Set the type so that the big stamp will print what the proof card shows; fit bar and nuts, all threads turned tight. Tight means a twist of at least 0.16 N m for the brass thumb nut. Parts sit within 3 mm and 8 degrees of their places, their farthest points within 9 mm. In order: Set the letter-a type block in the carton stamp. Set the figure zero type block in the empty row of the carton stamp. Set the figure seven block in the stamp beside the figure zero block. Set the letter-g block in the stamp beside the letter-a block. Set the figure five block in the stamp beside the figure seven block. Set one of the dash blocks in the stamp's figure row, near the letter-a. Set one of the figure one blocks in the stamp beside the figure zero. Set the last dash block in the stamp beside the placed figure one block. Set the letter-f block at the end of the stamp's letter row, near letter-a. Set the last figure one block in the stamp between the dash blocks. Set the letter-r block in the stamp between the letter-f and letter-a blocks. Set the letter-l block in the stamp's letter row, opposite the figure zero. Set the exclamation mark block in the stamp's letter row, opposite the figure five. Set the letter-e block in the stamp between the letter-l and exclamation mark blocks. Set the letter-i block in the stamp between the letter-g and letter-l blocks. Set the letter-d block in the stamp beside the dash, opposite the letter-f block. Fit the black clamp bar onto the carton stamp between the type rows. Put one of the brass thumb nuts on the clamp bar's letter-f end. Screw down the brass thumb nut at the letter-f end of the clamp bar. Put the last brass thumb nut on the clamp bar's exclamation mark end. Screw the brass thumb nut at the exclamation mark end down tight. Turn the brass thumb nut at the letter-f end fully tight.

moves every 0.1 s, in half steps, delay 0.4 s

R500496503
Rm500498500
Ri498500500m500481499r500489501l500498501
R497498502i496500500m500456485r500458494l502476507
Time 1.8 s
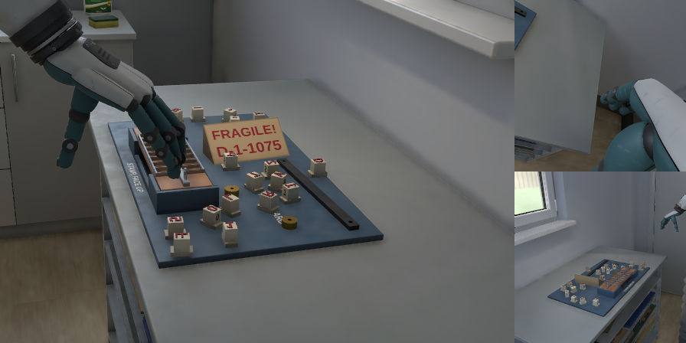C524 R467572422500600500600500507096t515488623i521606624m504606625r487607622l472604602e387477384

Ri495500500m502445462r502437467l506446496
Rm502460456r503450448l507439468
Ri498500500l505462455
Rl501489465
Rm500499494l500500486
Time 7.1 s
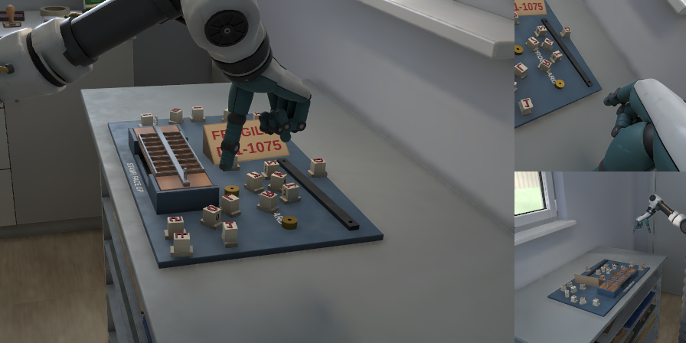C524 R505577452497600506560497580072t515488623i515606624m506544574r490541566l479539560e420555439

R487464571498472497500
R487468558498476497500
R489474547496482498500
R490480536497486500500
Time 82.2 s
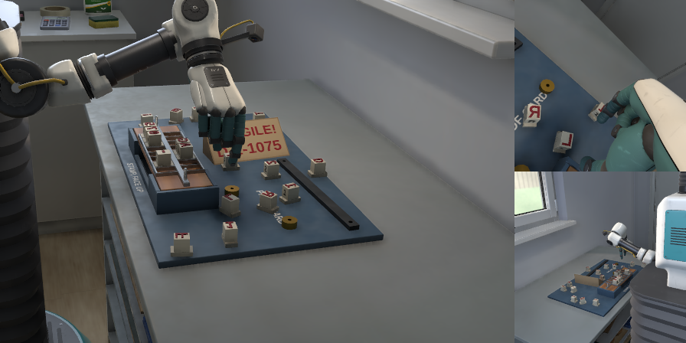C524 R493604505500600500543500410028t515517624i515576626m507544574r490540566l479540559e408585519

R507540451500514500500
R502542480
R499536496
R497522502
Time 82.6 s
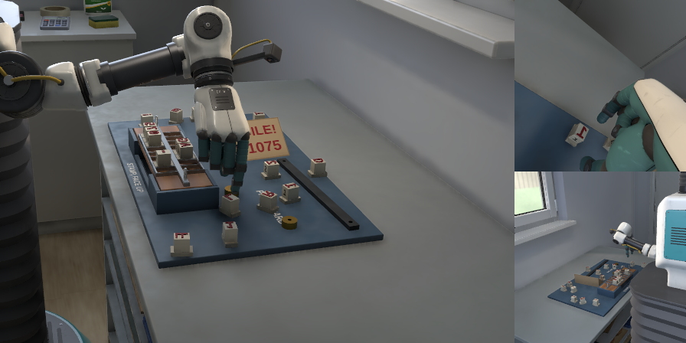C524 R496608484500600500526500403028t515517624i515576626m507544574r490540566l479540559e411579506

hold
R498498501
hold
hold
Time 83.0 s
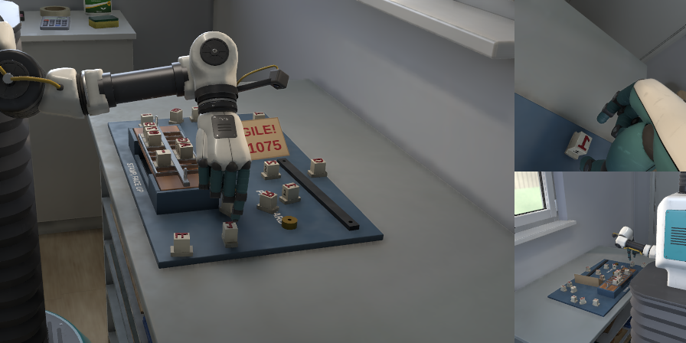C524 R497616482500600500524500403028t515517624i515576626m507544574r490540566l479540559e410579506

R497512500t500505500i500494500
R497528500500502500500
R497538500i500494500
R500532500499502498500t500504500i500494500
R498520501i500494500
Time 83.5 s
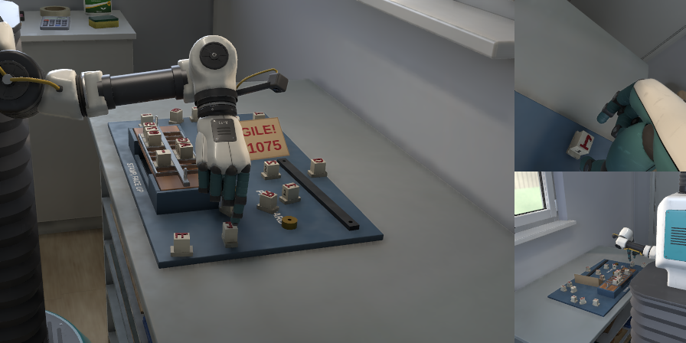C524 R497616482500600500524500403028t515517624i515576626m507544574r490540566l479540559e410579506

Rt500504500i500494500
Rt500504500i500494500
Rt500504500i500494500
Rt500504500i501494500
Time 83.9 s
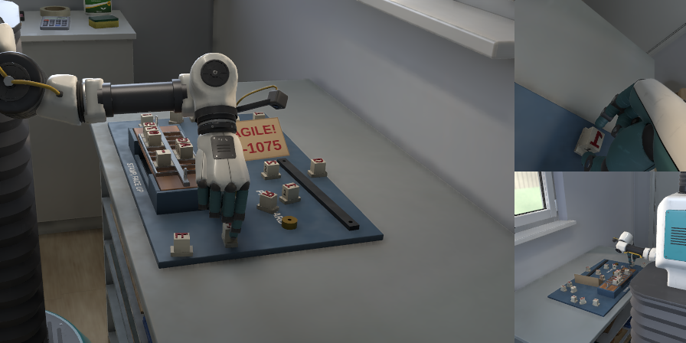C524 R497624481500600500522500403018t515523624i515568626m507544574r490540566l479540559e410580508

Rt501502500i501496499
Rt501508498i502491497m500500498r500500498l500500499
Rt501514496i502487495m500500497r500500497l501500497
Rt501515496i502486495m500500497
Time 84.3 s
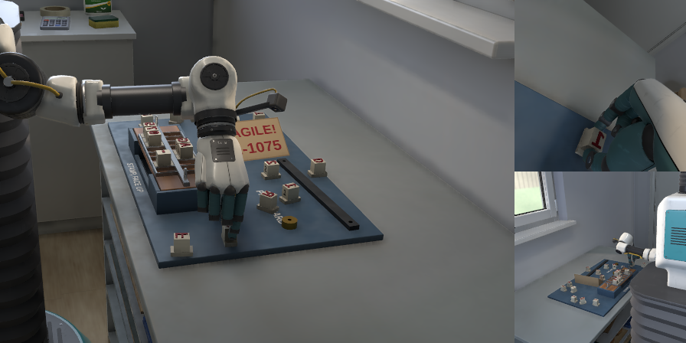C524 R497624481500600500522500403012t515526624i515562626m507544574r490540566l479540559e409581508

Rt501516496i502485495m500500497r500500497l501501497
Rm500500497r500500497
Rm500500497l500500498
Rm500500497r500500497l500500498
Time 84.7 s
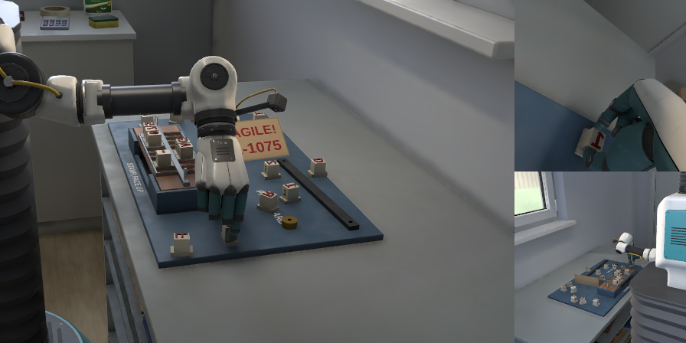C524 R497624481500600500522500403010t515527624i516560626m507544571r490540564l479540557e409581508

R498488501
R498472501m500500497r500500497l500501498
R498446501
R498420501t502515496m500500497r499501498l500501498
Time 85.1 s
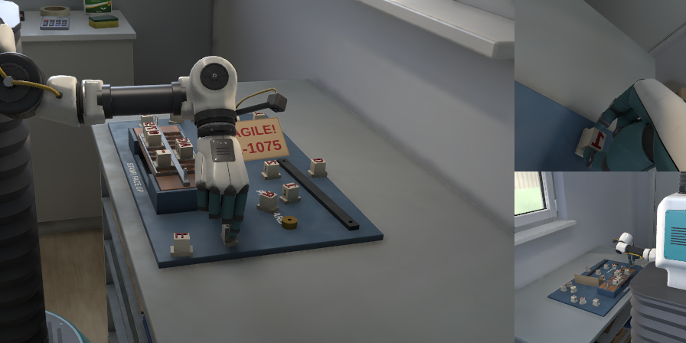C524 R497624481500600500522500403010t515527624i516560626m507544568r491540560l479540554e409581508

R493408508501494502500
R485414522501484502500
R472432542500468500500m500501499r500501499
R460454565500452500500
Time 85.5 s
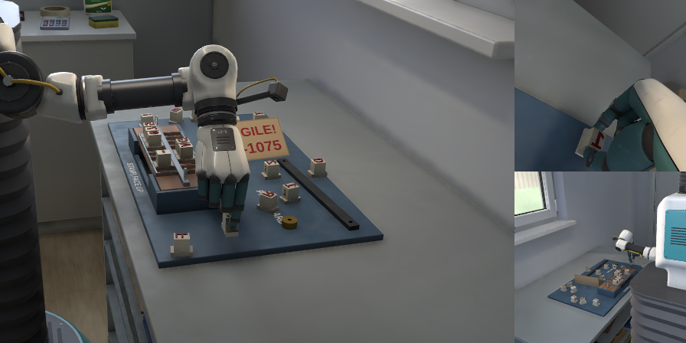C524 R497618481500600500523500403010t515527624i516560626m507544565r491540558l479541552e410580507

R449472581500440500500
R445488589501434502500
R445496589501432502500r500502499
R447498590501432502500
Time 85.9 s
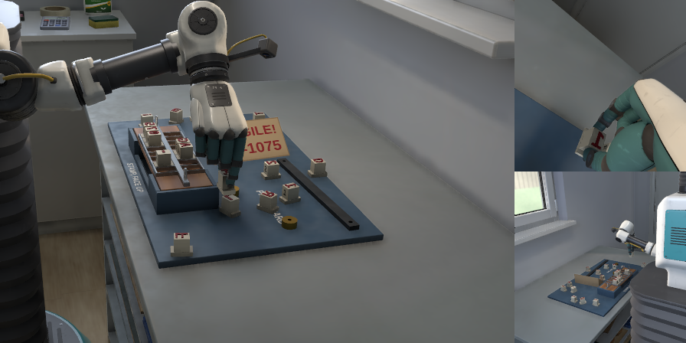C524 R493602489500600500541500409011t515527624i516560626m507545563r490541557l478542551e406580501

R447498590500432500500
R447498590502432499500
R447498590502432499500
R447498590501432502500
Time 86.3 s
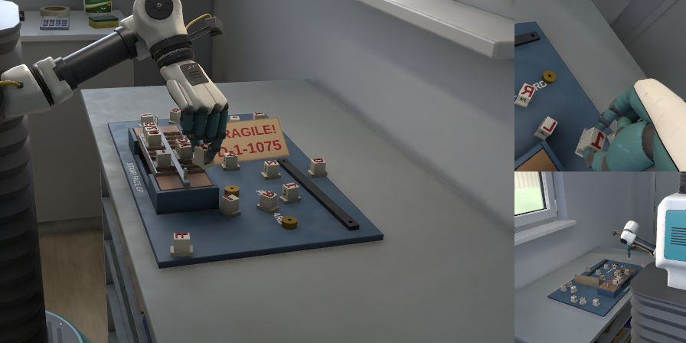C524 R483601504500600500573500432011t515527624i516560626m507545563r490543556l478542551e396584500

R448498589501432502500
R448500589501434502500
R452504584502438499500
R459510573502446499500
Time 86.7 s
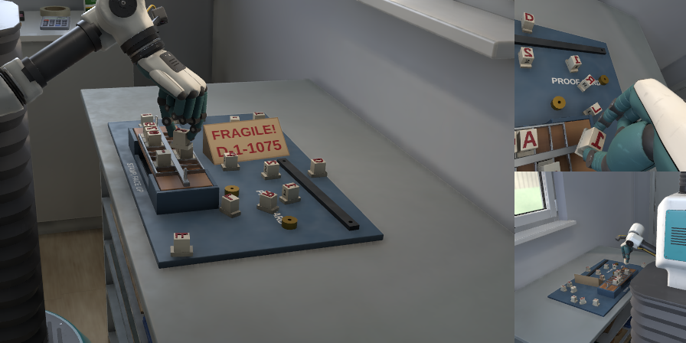C524 R473601521500600500596500472011t515527624i516560626m507545563r490543556l478542551e384589502

R470522552500460500500
R482534529501478502500
R494540512
R498536504
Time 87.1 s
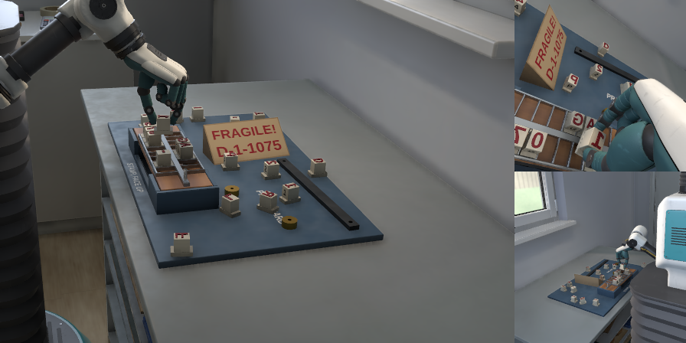C524 R464601538500600500599500516011t515527624i516560626m507545563r490543556l478542551e376593511

R500524503
R500510503
R500502503
hold
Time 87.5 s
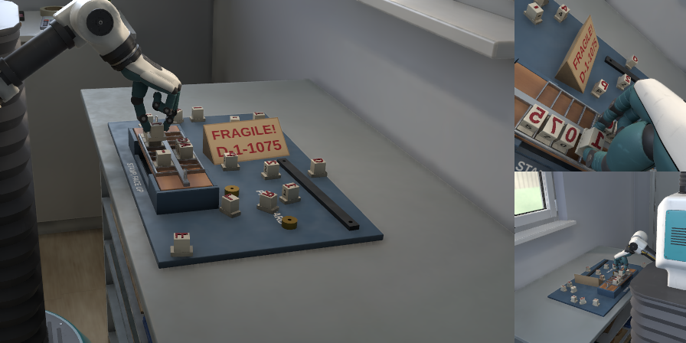C524 R461608543500600500596500530011t515527624i516560626m507545563r490543556l478542551e370594516

hold
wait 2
R502498503
hold
hold
